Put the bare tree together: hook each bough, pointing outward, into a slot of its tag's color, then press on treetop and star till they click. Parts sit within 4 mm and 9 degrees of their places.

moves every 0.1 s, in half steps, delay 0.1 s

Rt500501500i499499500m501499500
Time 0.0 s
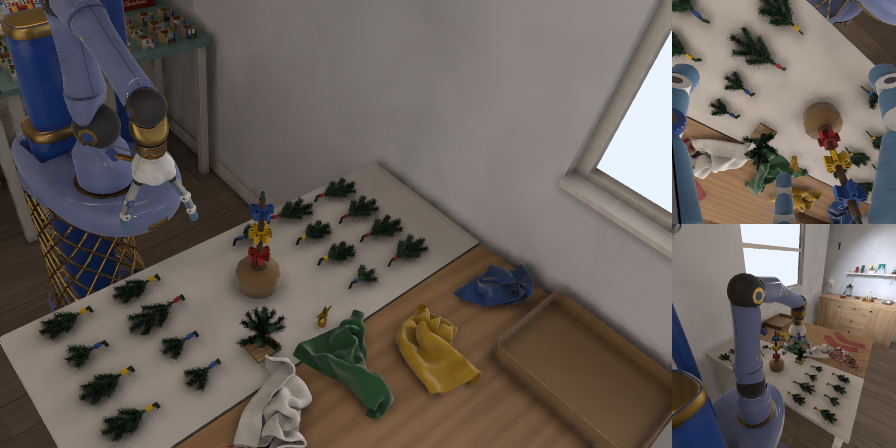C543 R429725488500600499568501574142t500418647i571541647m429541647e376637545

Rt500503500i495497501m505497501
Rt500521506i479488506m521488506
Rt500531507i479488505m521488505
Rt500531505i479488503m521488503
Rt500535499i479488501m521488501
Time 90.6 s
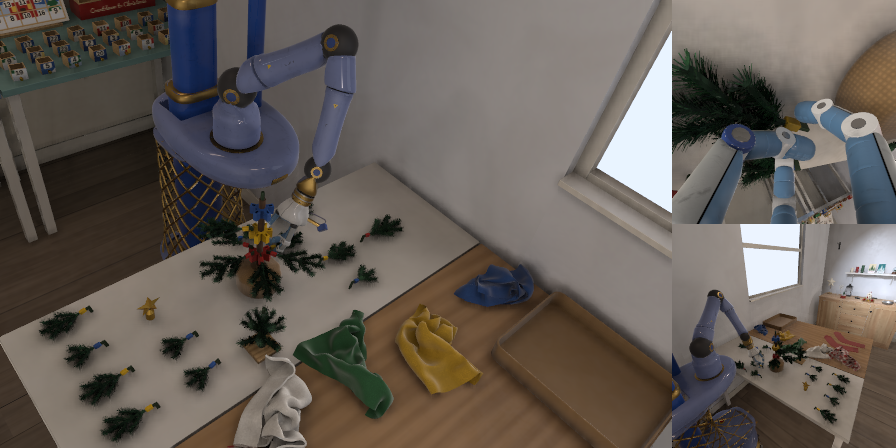C543 R495799537463587466436450441022t500519623i517509647m484510647e523672594

hold
R500500500
Ri492495500m508495500
Ri491495500m509494500
Ri492495500
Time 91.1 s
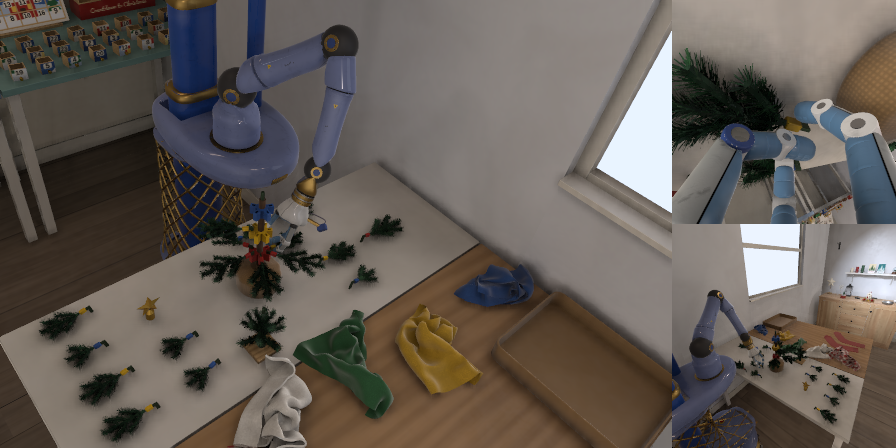C543 R495799537463587466436450441020t500519622i515509647m485509647e523672594

Ri494497499m506497499
Ri491496497m508496497
Ri488495495m512494496
Ri485494493m514493494
Ri483493491m517493492
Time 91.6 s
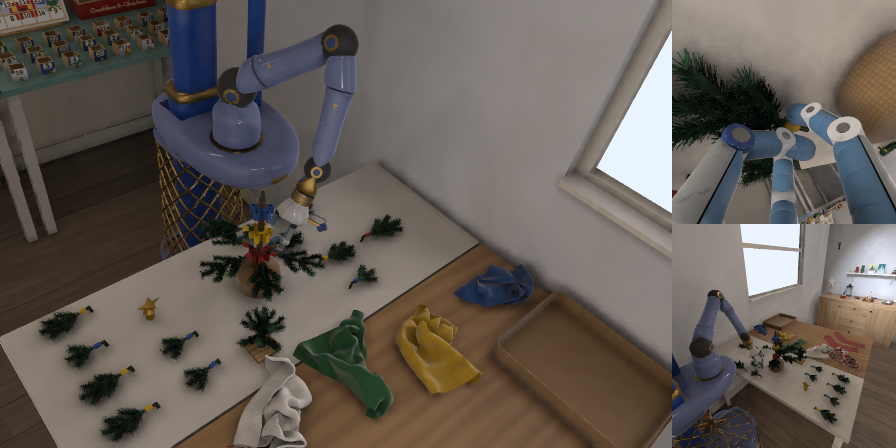C543 R495799537463587466436450442012t500519623i510505648m490505648e523672594

Rt500501497i480494488m519494489
Rm518496490
hold
hold
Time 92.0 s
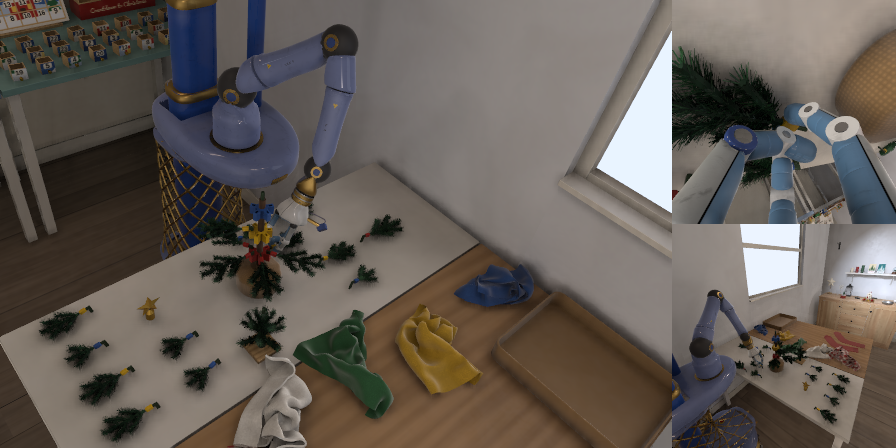C543 R495799537463586466436450442011t500520620i510503648m490503648e523672594

hold
R500484500
R501466498501502498500
R503440490502510494500
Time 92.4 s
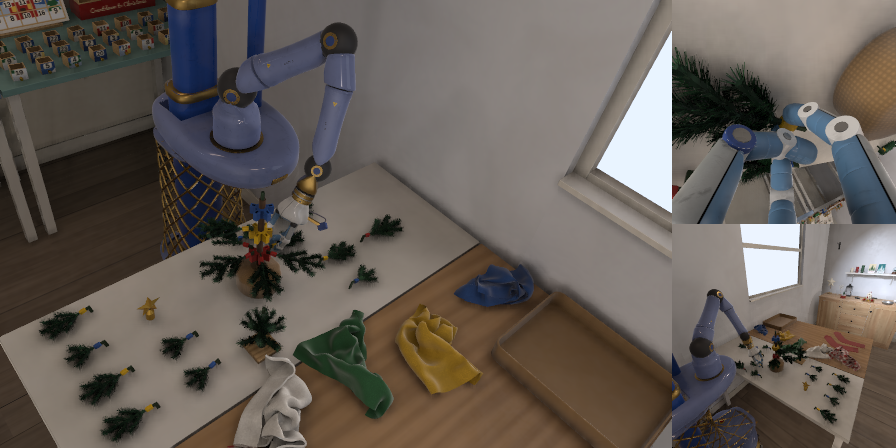C543 R495797537463587466436450442011t500520620i509502647m490502648e522671595

R509418476503522490500
R516400456504540483500
R521392441507556477500
R525392427509568476500
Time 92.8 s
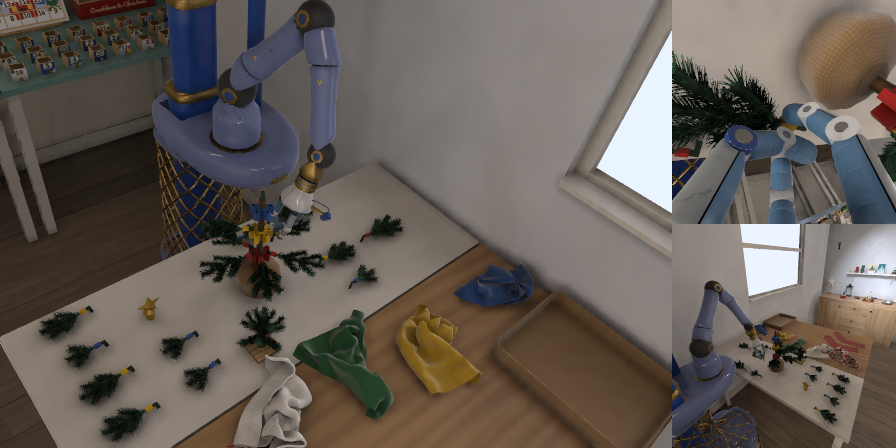C543 R497778531466591476420458456010t500520620i509502647m490502648e506656591

R526394417511576478500
R525404411510580485500
R522408406511582491500e503534432
R514414402510584498500e512550418
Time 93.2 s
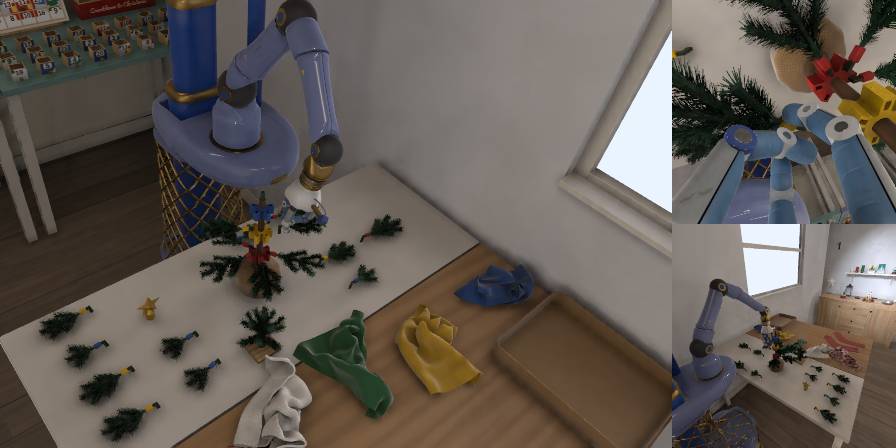C543 R502757514472596500404472504010t500520620i509502647m490502648e495653582

R504420402507582504500
R492432410507578511500
R482446425505570512500
R473476454504552511500
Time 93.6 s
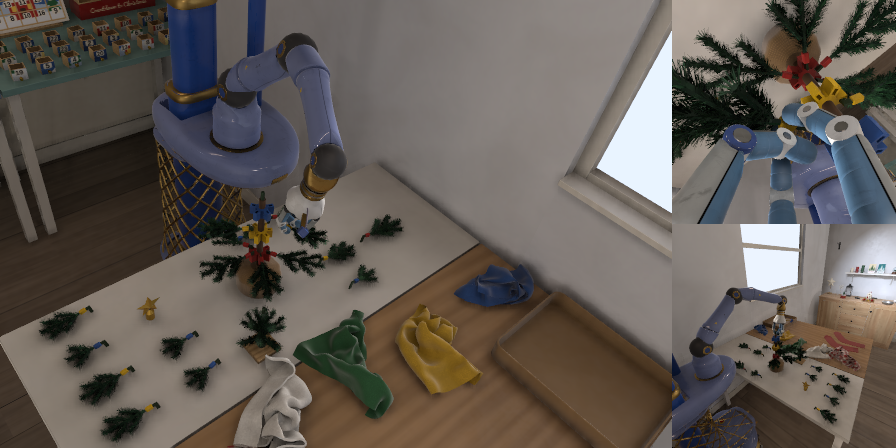C543 R502740496475595520422468554010t500520620i509501647m490502648e497666563

R469500481502534510500
R469520508500516506500
R475528521500506503500
R486520517
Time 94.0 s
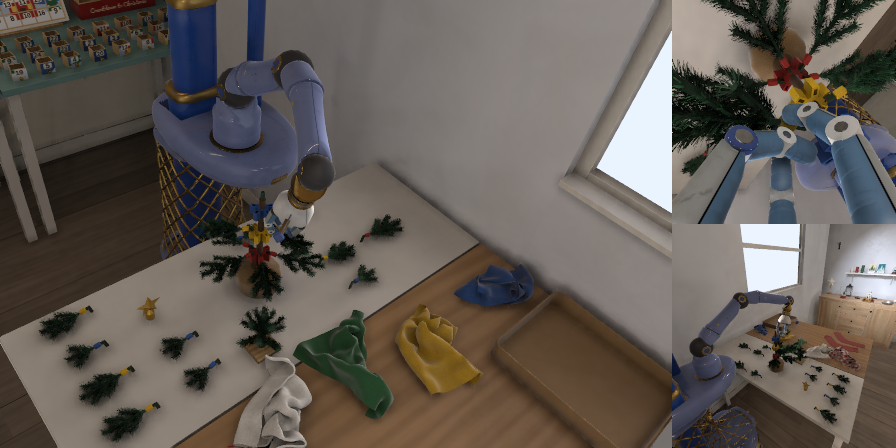C543 R495741494475593527438464569010t500520620i509501647m490502648e496672556

hold
hold
hold
R495510503506504500500
R489518507513508500500
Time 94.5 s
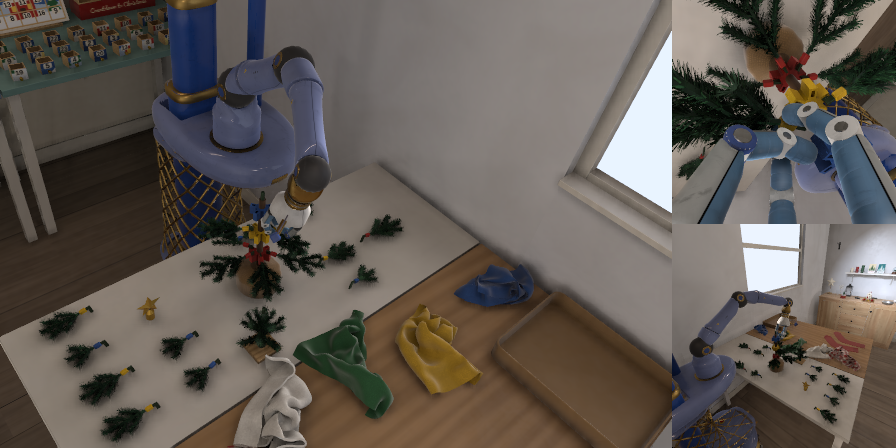C543 R494742495475593527438463569010t500520620i509501647m490502648e496671557

R489520507510508501500
R494516508
R496512507
R497510503
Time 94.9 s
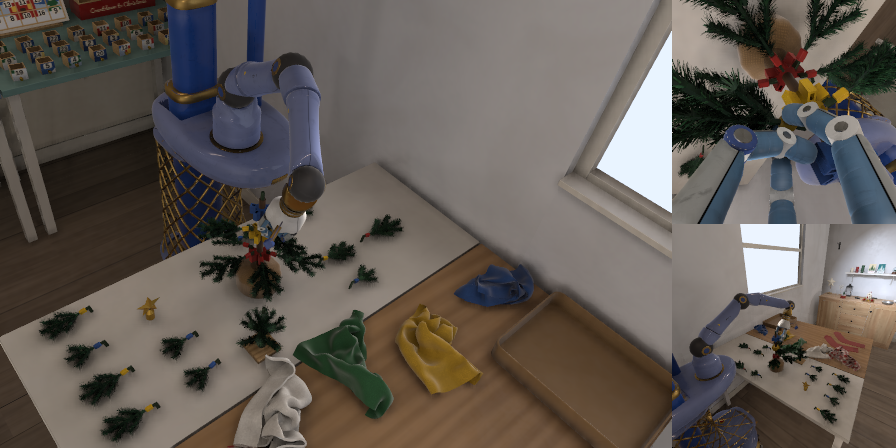C543 R492746497476591533441459570010t500520620i509501647m490502648e495673555

R499508502
R500506500498500499500
R500504500
R500502500
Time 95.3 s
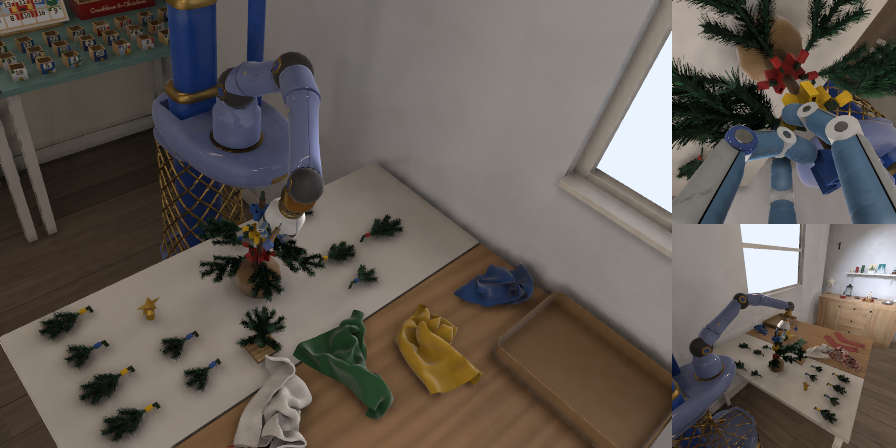C543 R492748497476591533441459570010t500520620i509501647m490502648e496673555

hold
hold
R499502502497500497500
R497502503494500495500
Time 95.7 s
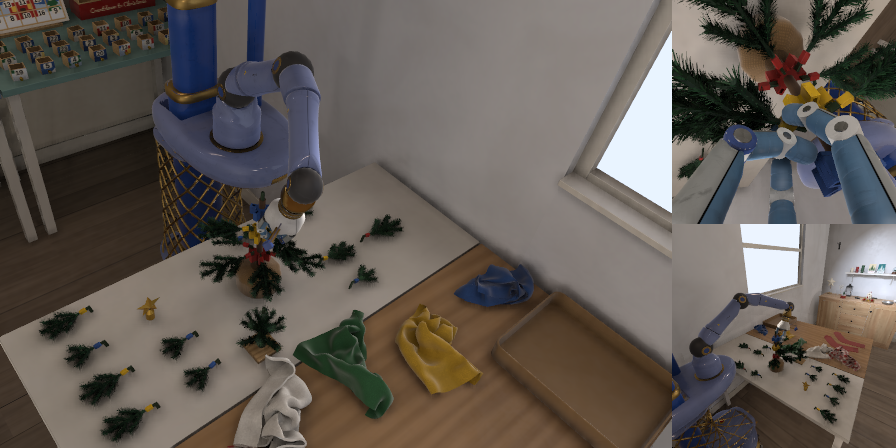C543 R492748497476592532441460570010t500520620i509501647m490502648e495672556

R497502503
hold
hold
hold
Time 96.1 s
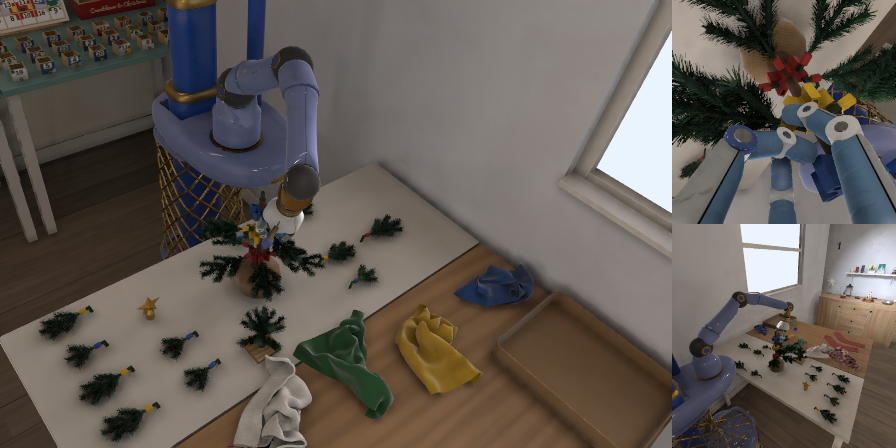C543 R492749497478593530440463571010t500520620i509501647m490502648e495671557

R499498502
hold
R497502503495500496500
R496506505491500492500
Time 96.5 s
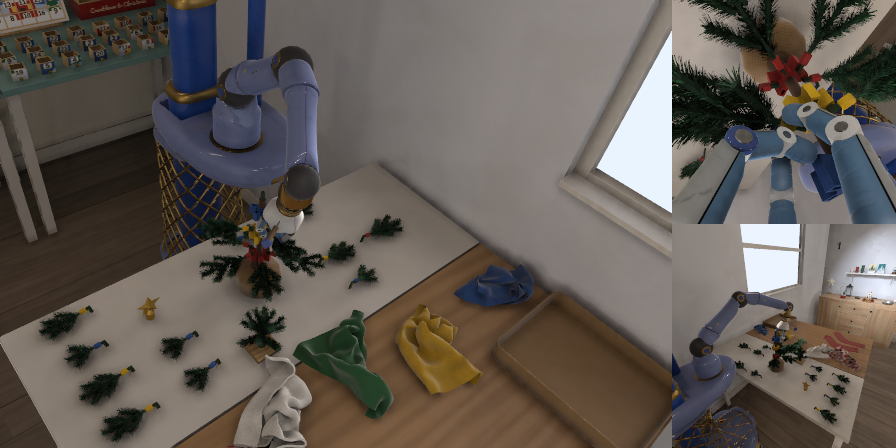C543 R492749498479593530440463571010t500520620i509501647m490502648e495670558

R496506505489500491500
R495506503489500491500
R497506503
R499506502497500497500
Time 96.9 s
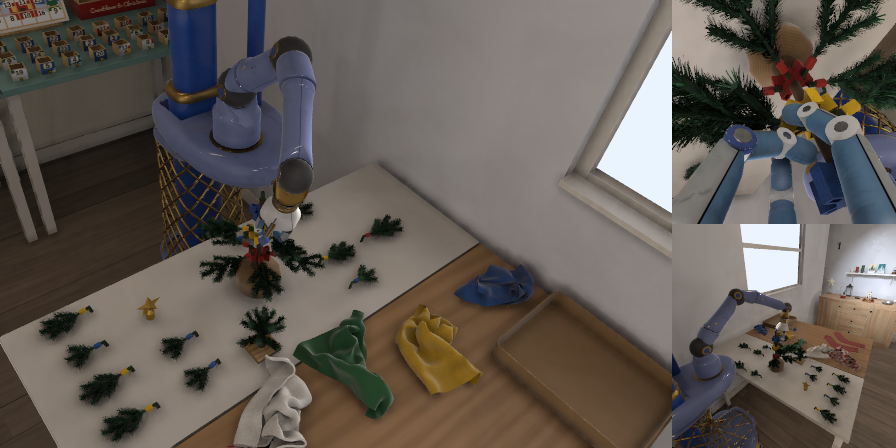C543 R491750498484596524438472573010t500520620i509501647m490502648e493666561

hold
hold
hold
R500500500
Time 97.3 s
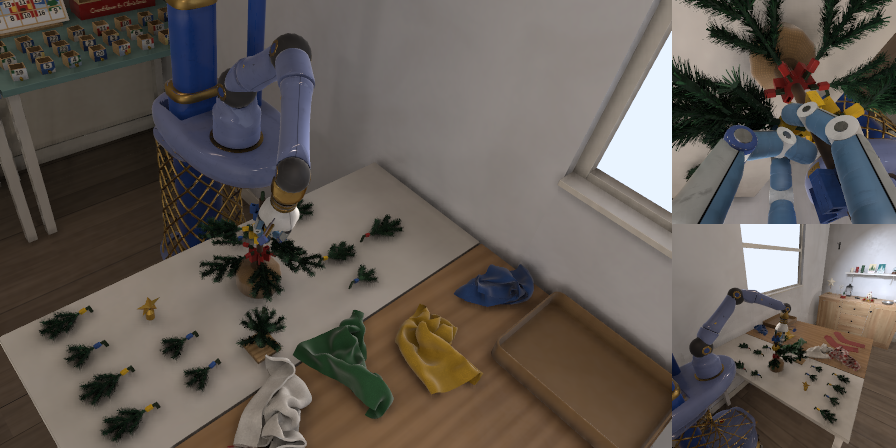C543 R491751498485596522438473574010t500520620i509501647m490502648e493665561

Rt500500497i509505500m492504500
Rm491505500
Ri509505499m491505499
Ri508505500m493505500
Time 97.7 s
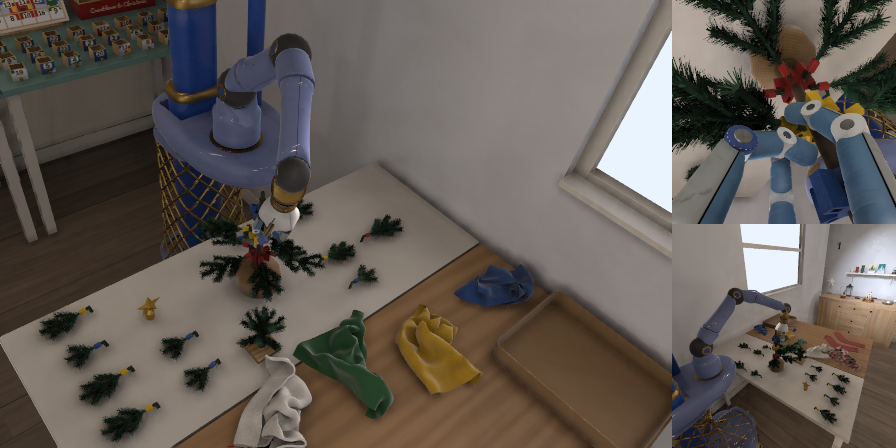C543 R491751498485596522438473574017t500520617i514504646m486504647e493665561

Rt500500501i502504501m499503500
Ri499503501m502502500
Rm503501500
Rt500500502i498500500
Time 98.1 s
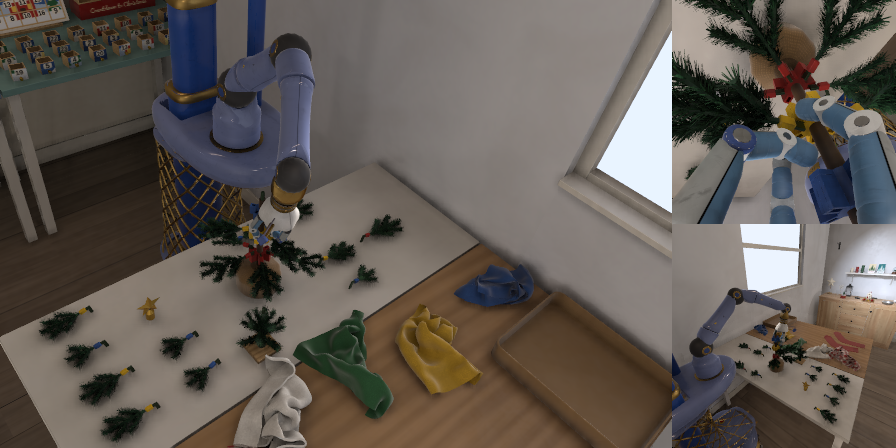C543 R491751498485596522438473574025t500520617i519509647m481509647e493665561

hold
Rt500500502i499500500
Rt500500502
Rt500499502
Rt500499503m500501500
R500498500502500501500
R503492497508500506500
R508482491514500512500
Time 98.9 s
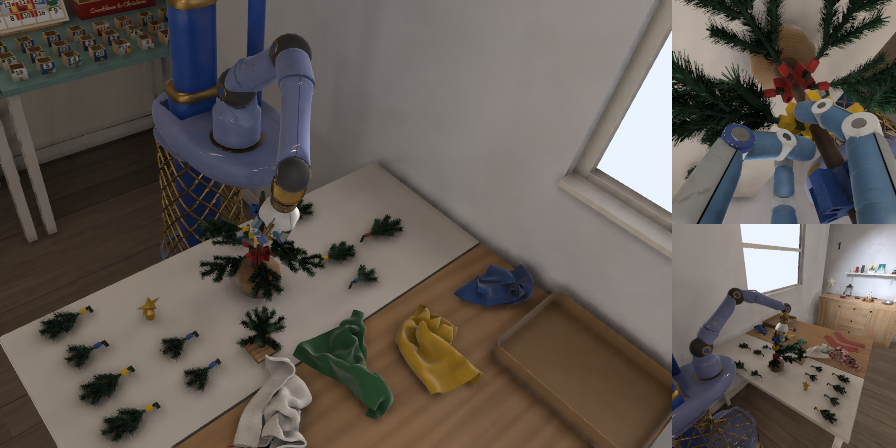C543 R491751498485596523438473573022t500519623i517509647m483510647e493665561

R514468483517500514500
R521458478514498512500
R532456480508494506500
R545462491502488501500
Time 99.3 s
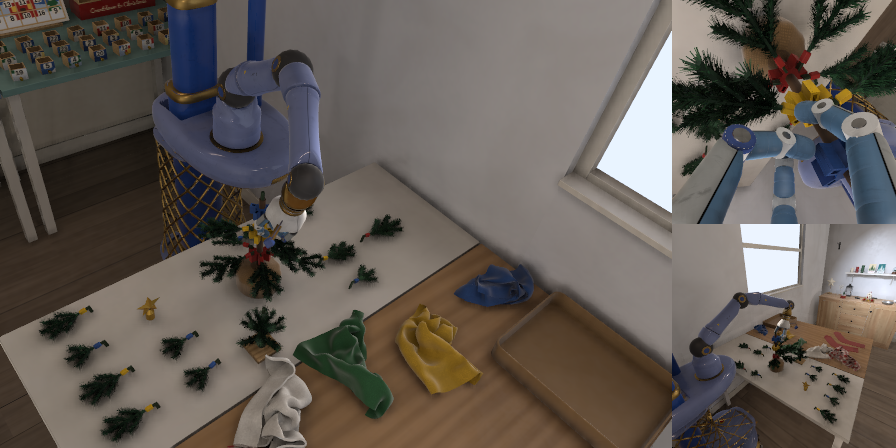C543 R494745495476592532440461570022t500519623i517509647m483510647e495673555

R561484520495476496500
R574508552492462494500
R583532578492450494500
R586548588491442495500
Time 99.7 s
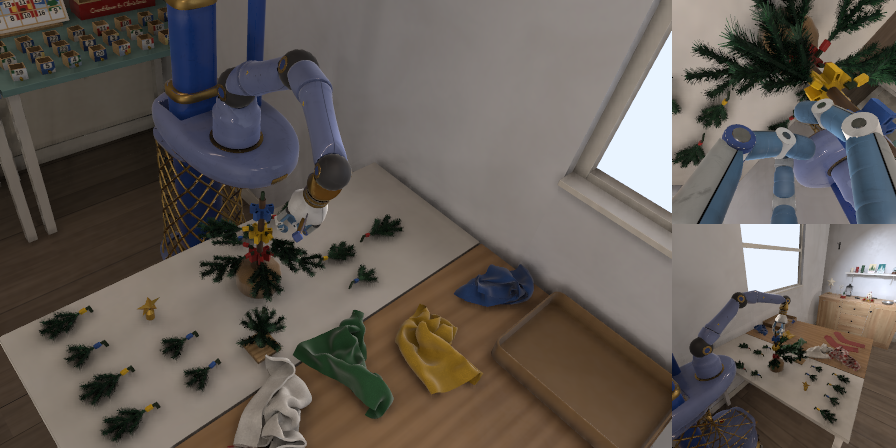C543 R506741499473593526429463560022t500519623i517509647m483510647e500671560

R583560591493440496500
R580564591493442499500
R580568591493442502500
R579566590493442505500
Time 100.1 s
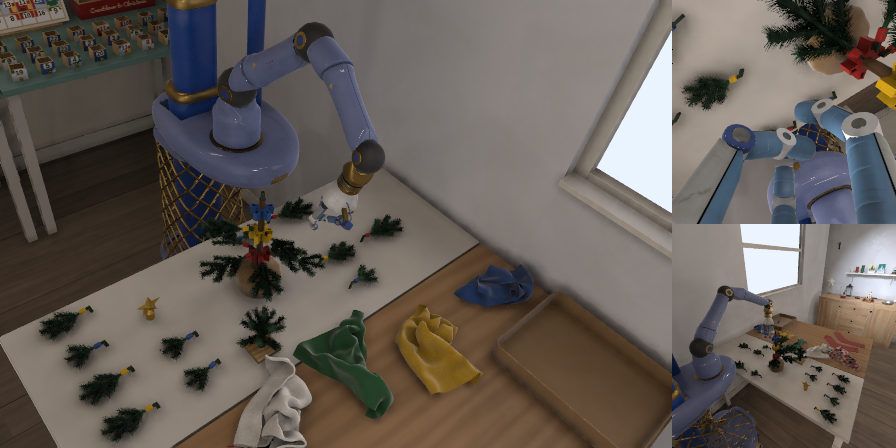C543 R523754517468594508409467526023t500519623i517509647m483510647e508663578

R579570590495442506500
R576570587495442509500
R577570589497442513500
R577568589497444516500e551544551
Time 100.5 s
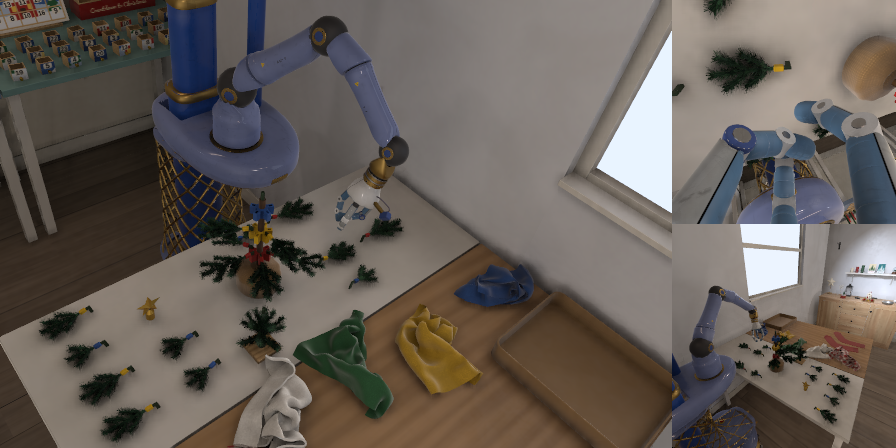C543 R540769535463592489408462487022t500519623i517509647m483510647e517666591

R575568584497446516500
R570564578499450517500
R555552562498462514500
R538536542499474510500
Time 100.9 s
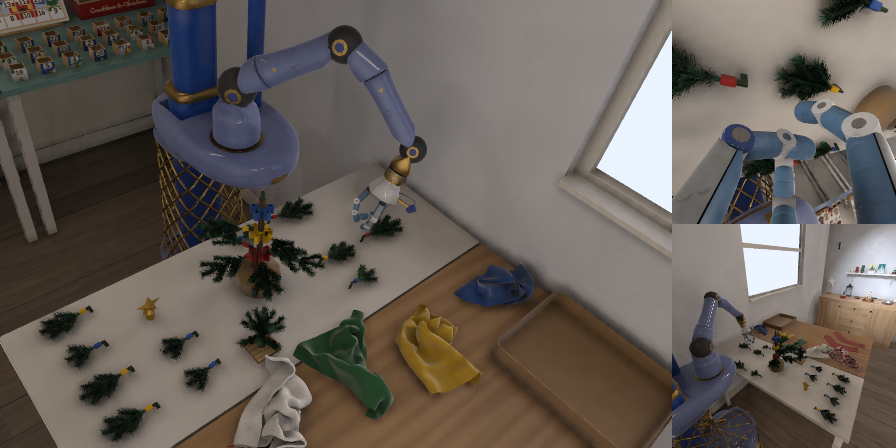C543 R557783552460587472426451454023t500519623i517509647m483510647e528677602

R517516520499486504500
R505504507
hold
hold
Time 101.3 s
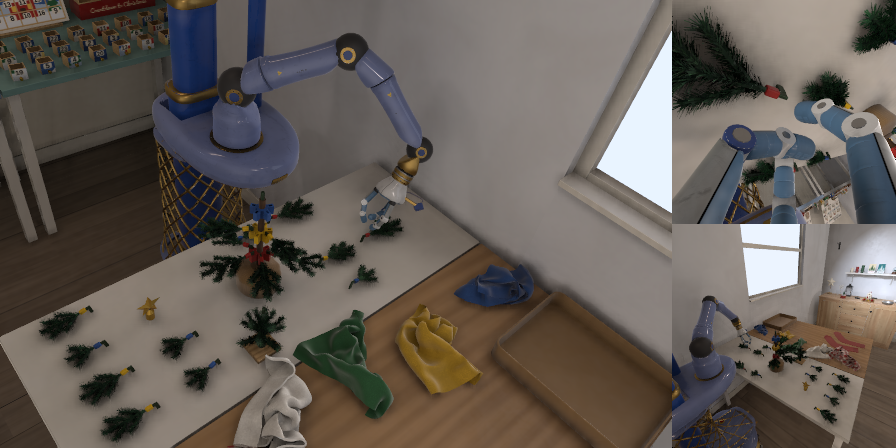C543 R562787558459585466435447446022t500519623i517509647m483510647e531682606

R501500498t500507486
Rt500509479
hold
hold
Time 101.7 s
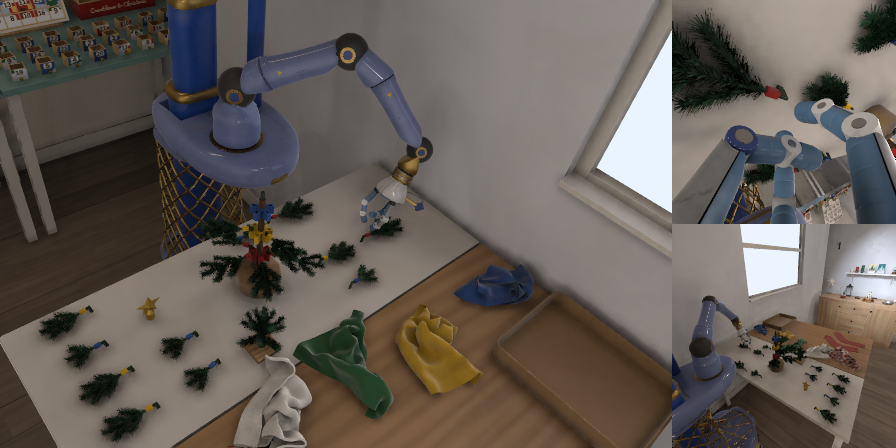C543 R562787558459585466434447446027t500525611i517509647m483510647e531682606

hold
hold
hold
hold
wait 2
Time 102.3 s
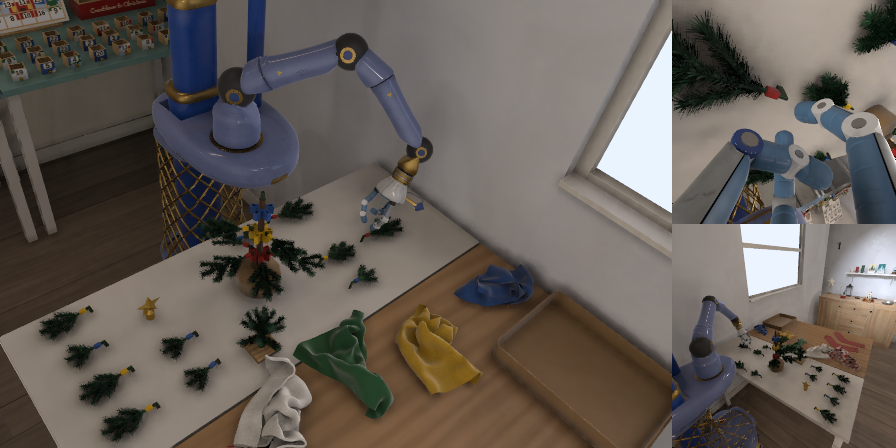C543 R562787558459585466434447446029t500528602i517509647m483510647e531682606

R500522500
R501544498
R501554498
R501548498500502500500
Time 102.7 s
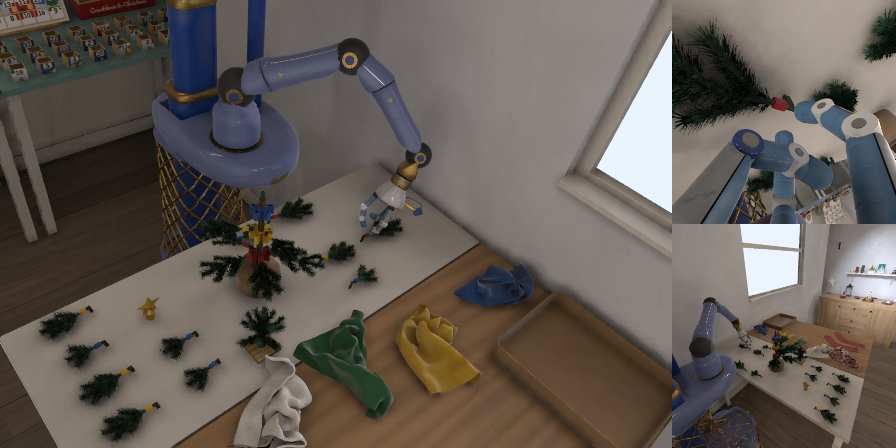C543 R562795558459585466434447446029t500528602i517509647m483510647e534687606

R501528498
R500510500500500500500
hold
hold
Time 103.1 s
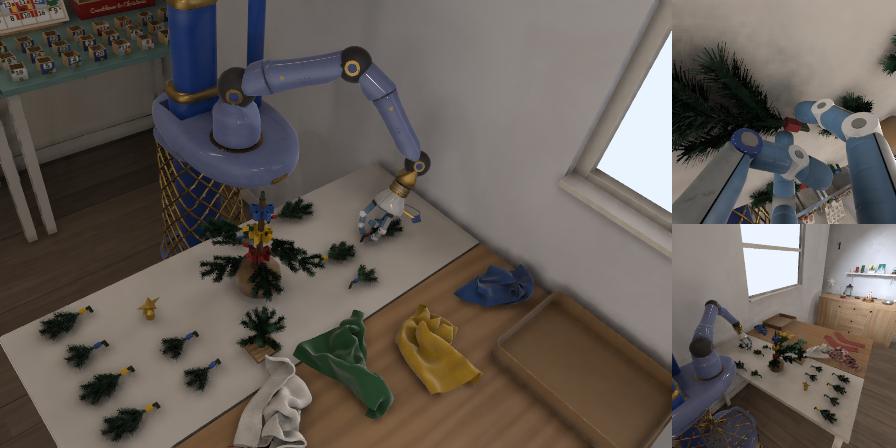C543 R562799558459585466434447447029t500528602i517509647m483510647e535690605

Ri492495500m508495499
R500498500i491495500m509494500
Ri492495500m508495500
Ri494497499m506497499
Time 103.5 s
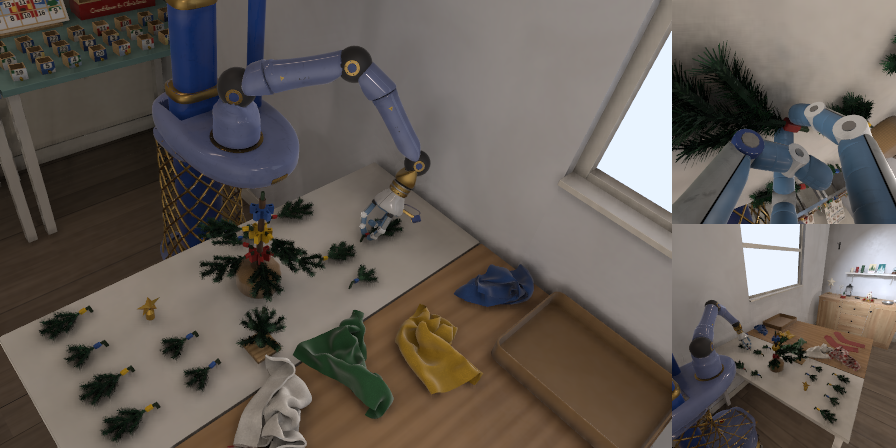C543 R562799558459585466434447447020t500528602i511506647m489506647e535690605

Ri491496498m509496498
Ri488495496m512495496
Ri485494494m515494494
Rt500500499i482494491m517493491
Ri482496490m517494490
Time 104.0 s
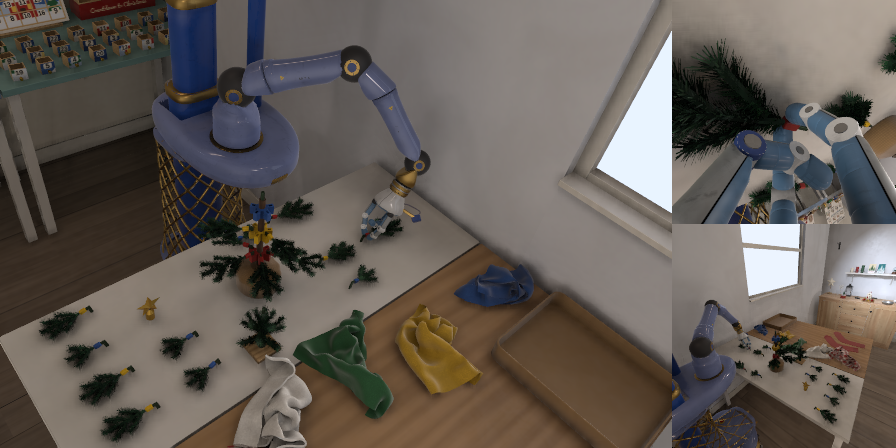C543 R562798558459585466434447447017t500528602i510504649m490504649e535690605

Ri482498491m517496491
hold
hold
R500488500
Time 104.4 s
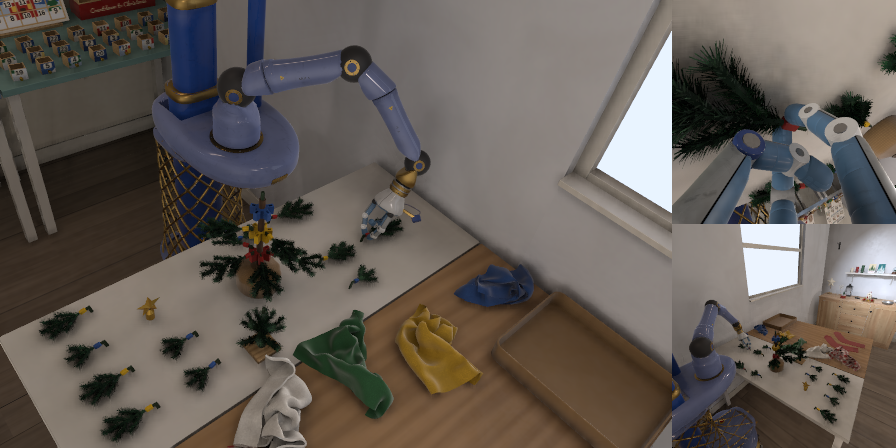C543 R562798558459585466434447447017t500528601i509504648m490504649e535690605

R498470499
R488450493
R472436484501500498500
R446428468504498495500
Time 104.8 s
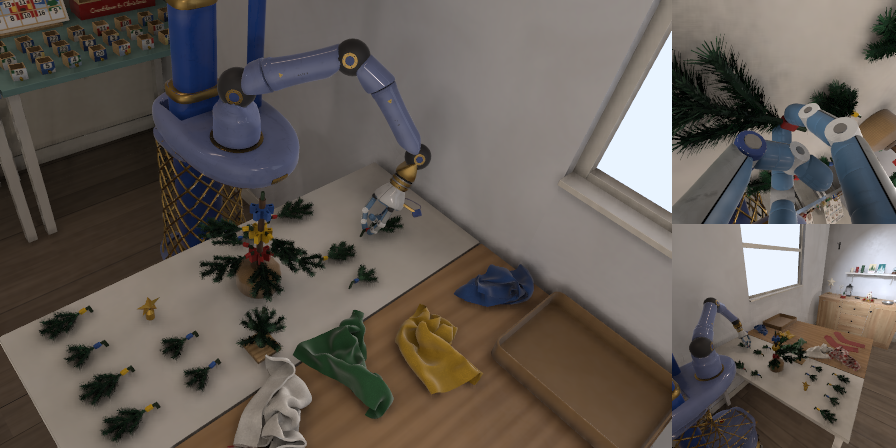C543 R561791557459585466434447447017t500528601i509504648m490503648e533685606

R421424454504498495500
R407424445507498495500
R401430443507498495500
R400436442507498495500
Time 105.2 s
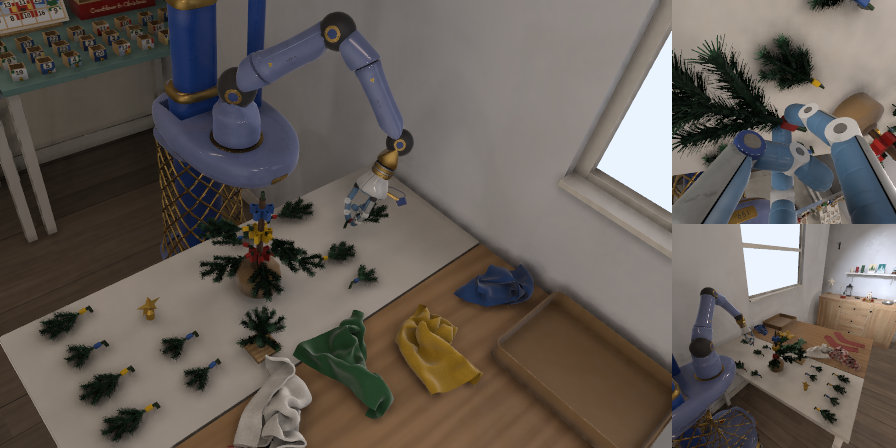C543 R542774545464588469433453443017t500528601i509504648m490503648e517663601

R398438441505498494500
R398440438504498495500
R398446438505498497500
R397452436507498495500
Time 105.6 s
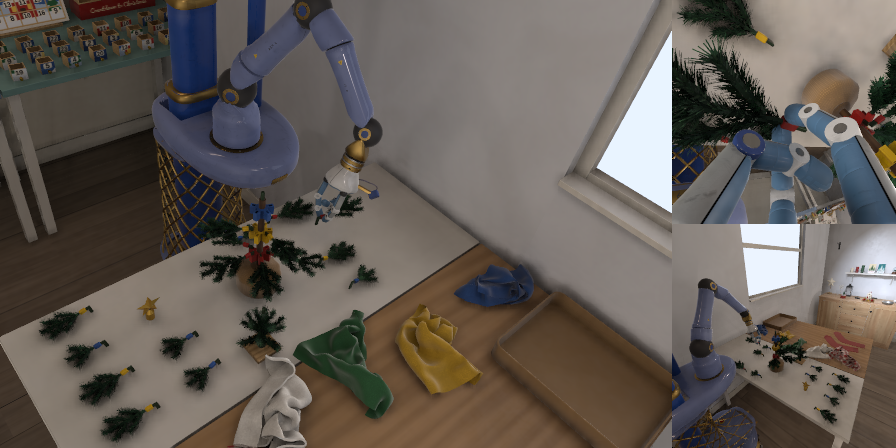C543 R523763534468590471432457441017t500528601i509504648m490503648e504653598

R395460435505498494500
R407480440504498495500
R420500446
R444518458
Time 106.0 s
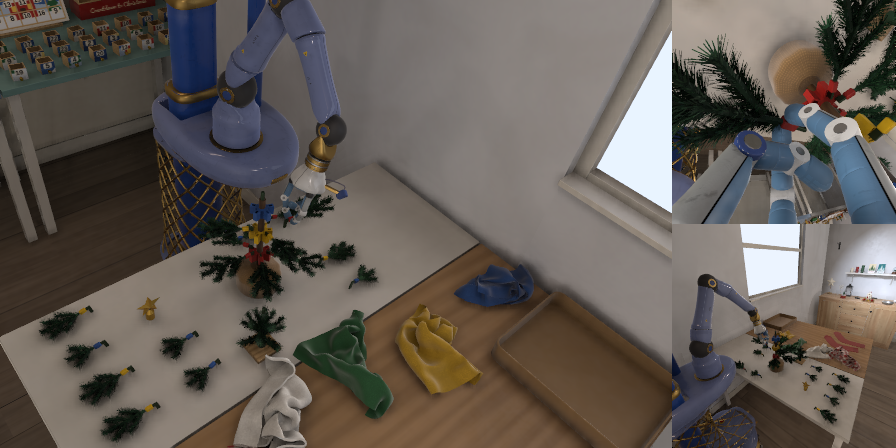C543 R502757522472593475431462438017t500528601i509504648m490503648e490646593

R465526470500500500500
R484520484
hold
R500500500
